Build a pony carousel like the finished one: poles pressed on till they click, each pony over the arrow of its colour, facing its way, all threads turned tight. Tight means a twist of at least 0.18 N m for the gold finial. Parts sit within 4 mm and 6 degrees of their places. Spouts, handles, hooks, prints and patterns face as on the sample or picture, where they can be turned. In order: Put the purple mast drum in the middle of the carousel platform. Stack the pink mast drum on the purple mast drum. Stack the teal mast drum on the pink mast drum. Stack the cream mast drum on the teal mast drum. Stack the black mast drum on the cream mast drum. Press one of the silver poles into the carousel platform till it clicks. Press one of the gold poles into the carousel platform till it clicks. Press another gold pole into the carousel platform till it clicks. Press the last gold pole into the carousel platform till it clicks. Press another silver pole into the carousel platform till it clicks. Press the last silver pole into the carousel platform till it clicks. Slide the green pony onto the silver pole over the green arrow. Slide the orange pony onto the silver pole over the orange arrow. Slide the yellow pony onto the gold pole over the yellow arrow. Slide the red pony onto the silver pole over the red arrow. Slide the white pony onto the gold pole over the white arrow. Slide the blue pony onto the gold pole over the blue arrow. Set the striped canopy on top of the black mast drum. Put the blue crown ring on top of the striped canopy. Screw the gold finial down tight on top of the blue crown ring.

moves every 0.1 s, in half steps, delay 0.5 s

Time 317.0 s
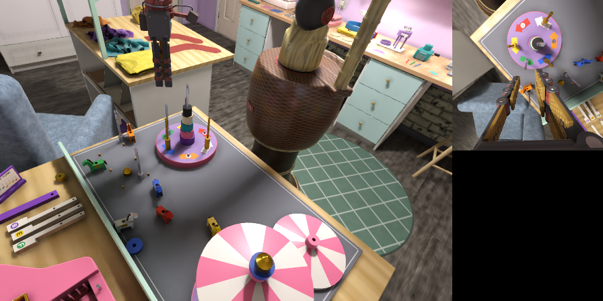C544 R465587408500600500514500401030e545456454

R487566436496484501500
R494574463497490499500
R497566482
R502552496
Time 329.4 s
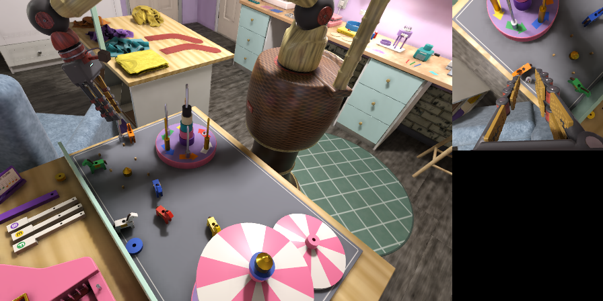C544 R426619407535594498495500400030e495506444

R502518503
R501510502
R501504502
hold
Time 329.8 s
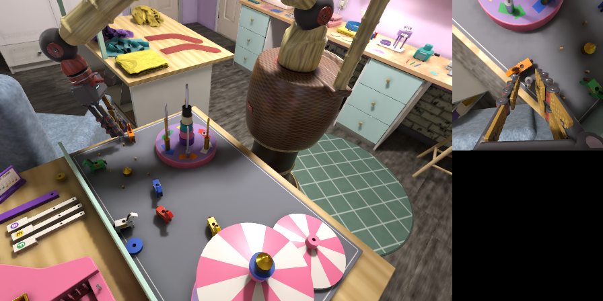C544 R426637407535594498495500400030e492516443

hold
hold
hold
hold
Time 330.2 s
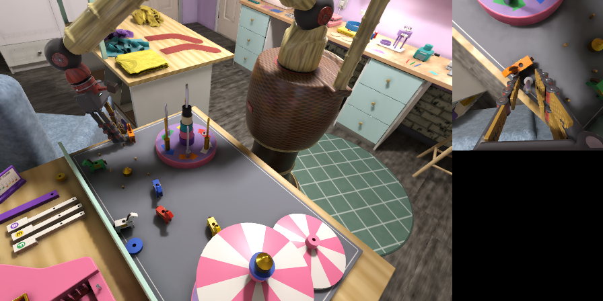C544 R426642407534594499495500400027e491519443

R501474502
R501444502
R501408502
R505390504
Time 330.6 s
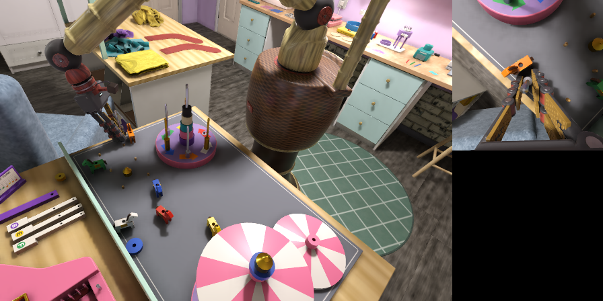C544 R426643407534594498495500400016e491519443

R513378505499504498500
R526382509499512498500
R547400519501522497500
R570420527501528497500
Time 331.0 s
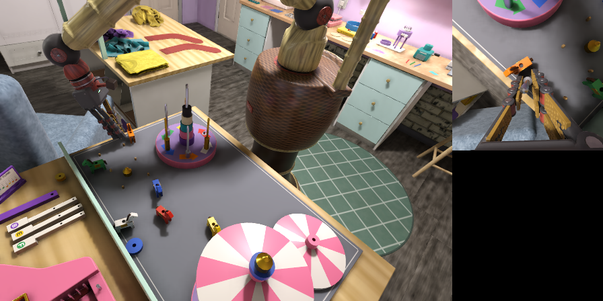C544 R426637407534594498495500400016e492515443

R592446534499536498500
R606466536500544500500
R613486541501548497500
R616494541501548497500
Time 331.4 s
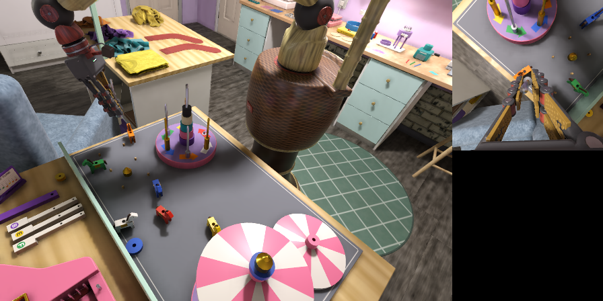C544 R429613408533594496491500400016e499497447

R619500539501548497500
R620498533501548497500
R621498520499550498500
R619500507500550500500
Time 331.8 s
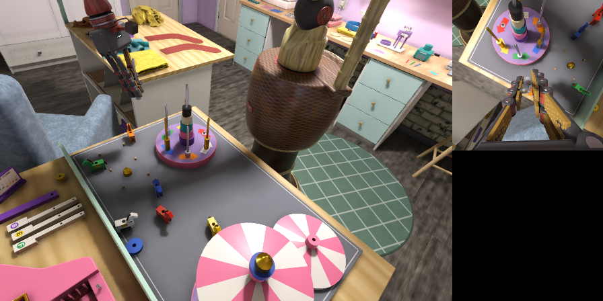C544 R447601414531594488465499406016e515476455

R604522491502542499500
R580552478501532497500
R551580479499520498500
R526592489499512498500
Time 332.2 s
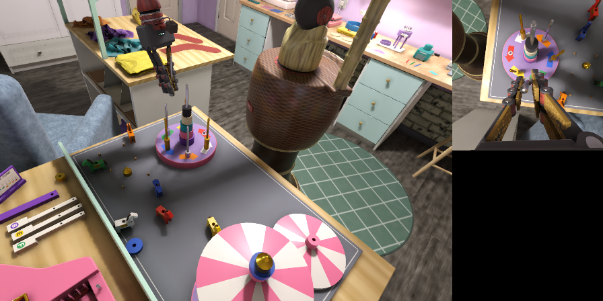C544 R473600422525594477434500425016e534461463

R513588498
R507578503498502501500
R505560504
R504542502
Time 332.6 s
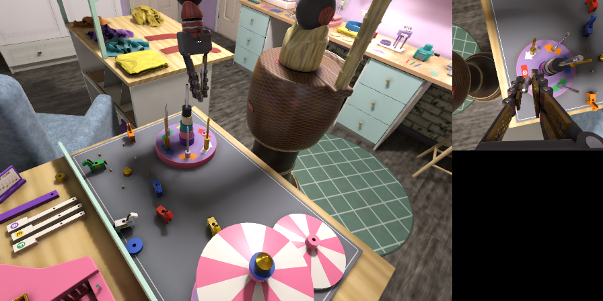C544 R495605421517594471414500450016e547456465

R503528501
R504520502
hold
R501502502
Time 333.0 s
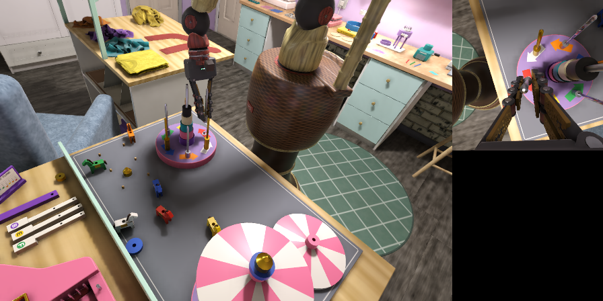C544 R498624419516594470411501455016e538466461

R501500502
hold
hold
R501500502
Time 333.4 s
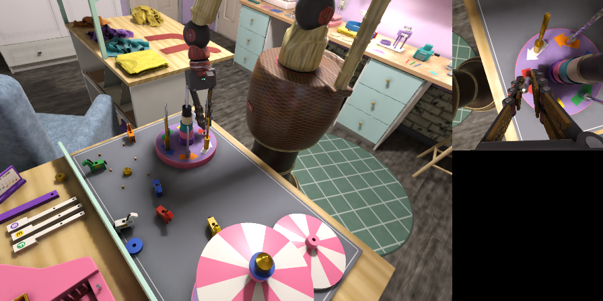C544 R498631419515594470411500455016e534470459

R501502502
R501506502
R501506502
R501508502
R501510502
R504514502
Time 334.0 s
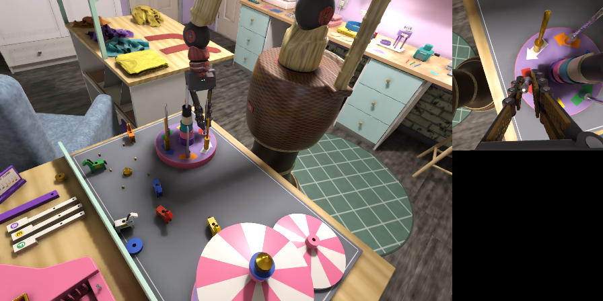C544 R498632419515594470411500455016e534471459

R504516502
R502518503
R502520503
R502514503
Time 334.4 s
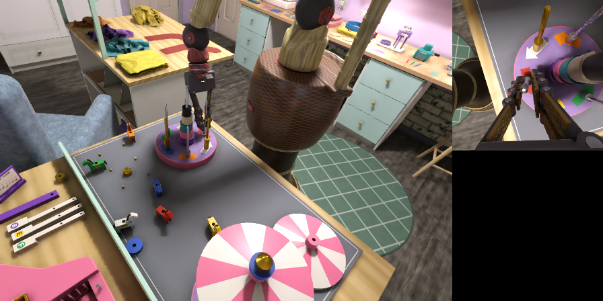C544 R498633419515594470411500455016e533472459

hold
hold
R504516502
R504520502
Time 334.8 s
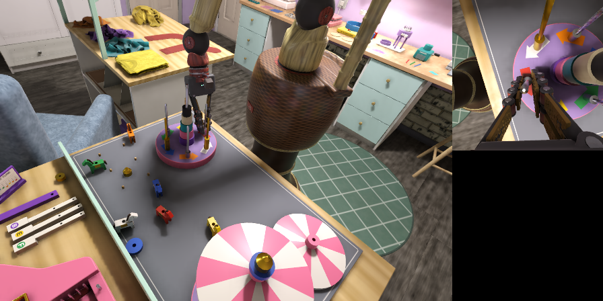C544 R498636419516594469411500455016e531474458

R506524501
R506530501
R506532501
R506536501
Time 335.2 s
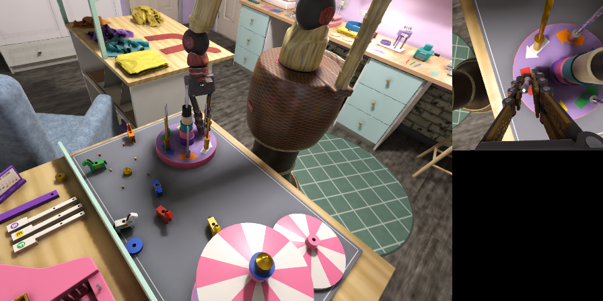C544 R498636419516594469411500455016e531475458

R506542501
R507546500
R501504502
R500504500500500500500
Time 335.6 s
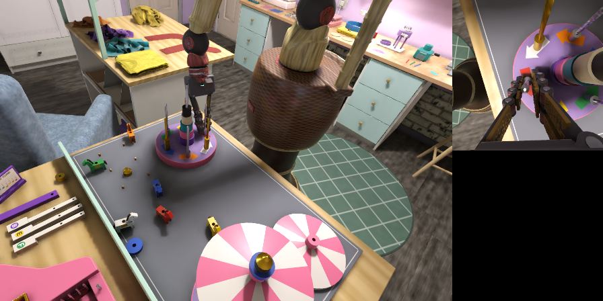C544 R498637419516594469411500455016e530475458

hold
hold
hold
hold
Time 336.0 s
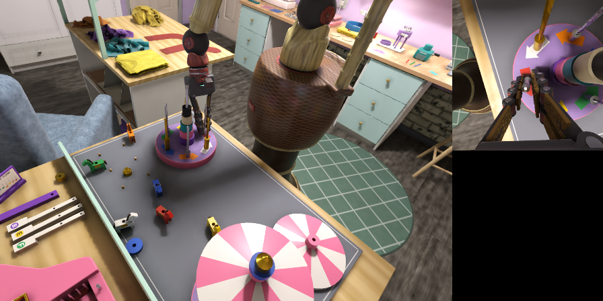C544 R498637419516593468411500455016e529476458

R505502504
hold
hold
hold
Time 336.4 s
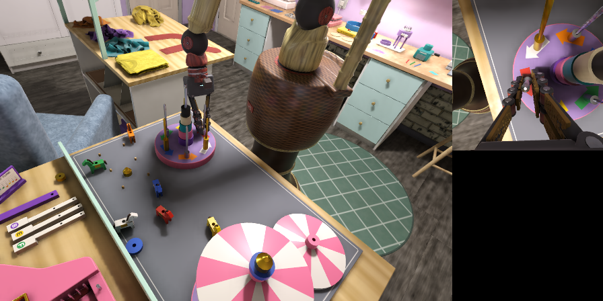C544 R497637418516594468411500455016e530475458

R503502505
hold
hold
hold
R505502504500500500515
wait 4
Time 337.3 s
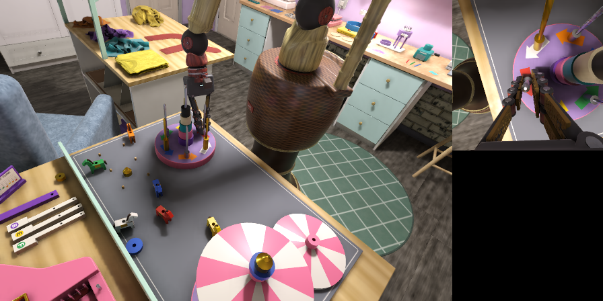C544 R497637418516593468411500455016e530475458

hold
R501496502
R503476501
R504450502
R504416502
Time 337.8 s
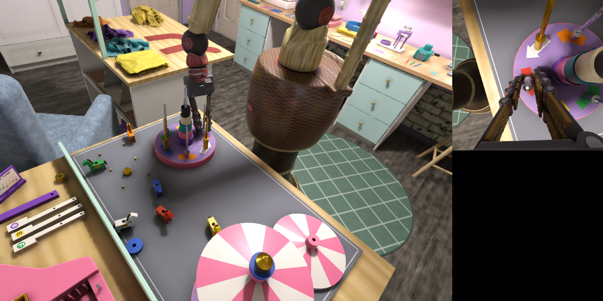C544 R497637419516594468411500455028e530475458

R504390502
R499376503
R498374504500498500500
R486374505502492499500
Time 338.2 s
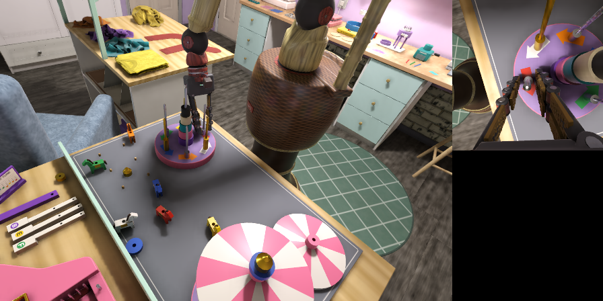C544 R497635419516594469411500455031e531474459

R471378508502486499500
R439404513506470501500
R409436517508454504500
R388472500510442508500
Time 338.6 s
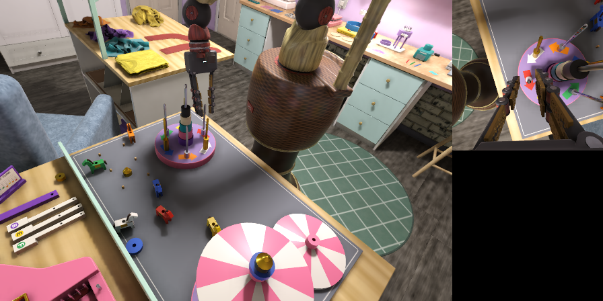C544 R497617419515594468411499455031e545459464

R382494477510434510500
R391502452508430511500
R400500433507432514500
R406500421504434517500
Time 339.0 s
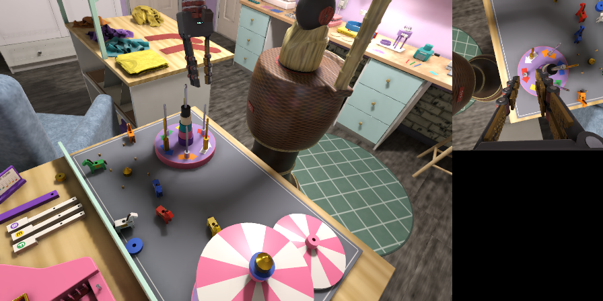C544 R491588421517594472417499445031e555450468

R410500416501436516500
R411502414500438514500
R412504412499438516500
R415510413497438517500
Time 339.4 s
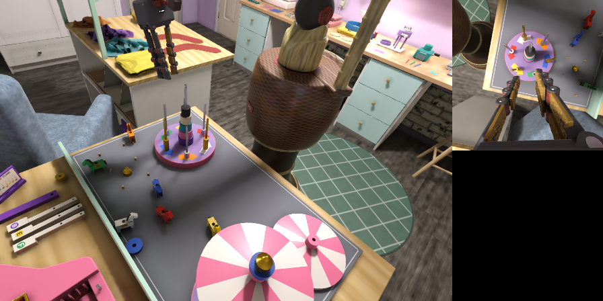C544 R466585416521597487451499413031e538457460

R419518418496442515500
R431540429495450513500
R443562440495456511500
R460580457496468508500
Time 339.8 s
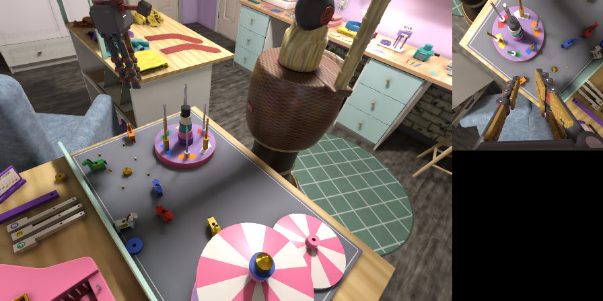C544 R446584398514599499496499400031e525468447

R476590473495480506500
R489594488496490505500
R499592496497494502500
R504588499
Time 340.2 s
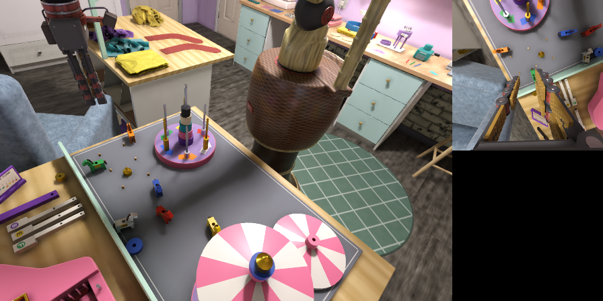C544 R428588380505600501537499407031e515482435

R504582502
R503564501
R504546502
R504528502
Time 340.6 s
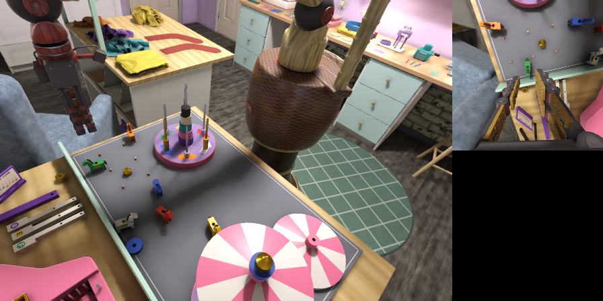C544 R421606373501600500552499415031e508495429

R502518503
hold
hold
R503498501
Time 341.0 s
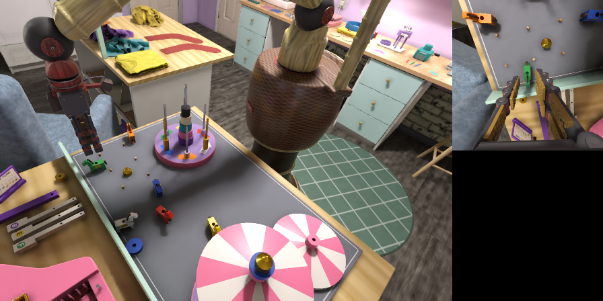C544 R421623372501600499553499416031e505505427

hold
R501502502
R498514501
R496530498
